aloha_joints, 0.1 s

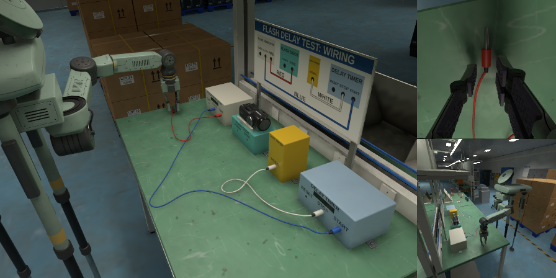R joints -82 104 100 79 76 83 -74, 661 423 37, 0 4 -100, 98 -17 0, 27. Torso joints 613. Base. Camera 317 -956 720, 30 79 -53, 92 -39 -7
[-1.439, 1.821, 1.743, 1.374, 1.332, 1.447, -1.299, 0.22, 0.613, 0.000, 0.000, 0.000]

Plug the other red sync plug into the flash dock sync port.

[-1.438, 1.804, 1.759, 1.381, 1.347, 1.426, -1.304, 0.22, 0.613, 0.000, 0.000, 0.000]
